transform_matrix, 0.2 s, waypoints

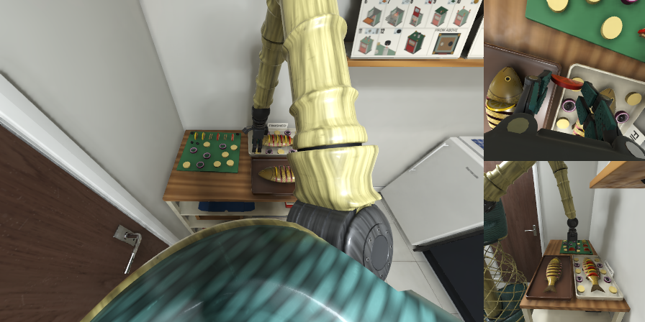R 568 -550 111, 2 0 -100, 74 -67 1, 56. Base. Head -40 51. Camera 109 -51 790, 49 -41 -77, -65 -76 0
matrix: 0.668 0.744 0.016 0.568 0.744 -0.669 0.000 -0.550 0.011 0.012 -1.000 0.111; gripper: 0.056
base: 0.000 0.000 0.000
head: -0.702 0.881

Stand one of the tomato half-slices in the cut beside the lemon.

matrix: 0.696 0.718 0.009 0.467 0.718 -0.696 0.000 -0.560 0.006 0.007 -1.000 0.109; gripper: 0.055
head: -0.699 0.881
